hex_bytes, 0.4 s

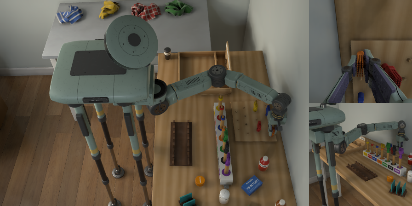R 519 1630 1111, 0 100 0, -100 0 4, 14. Base. Camera 1680, -5 77 63, 100 7 0

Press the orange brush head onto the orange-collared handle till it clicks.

8007FF795800800800F01800800800
